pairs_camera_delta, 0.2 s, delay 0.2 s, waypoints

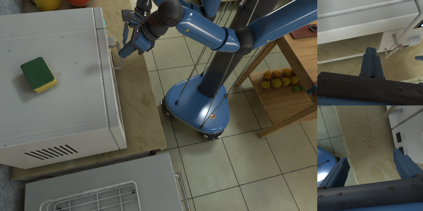R -106 -288 891, -27 76 59, -92 -3 -38, 94. L -125 -186 686, -71 36 61, 8 -81 57, 0. Camera 755, 7 -42 -90

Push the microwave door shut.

R: position x=+2 y=+0 z=-1 rotation rx=+0.3 ry=-0.4 rz=+0.2 | L: position x=+56 y=-10 z=+11 rotation rx=-0.4 ry=+1.4 rz=-0.7 grip=+53
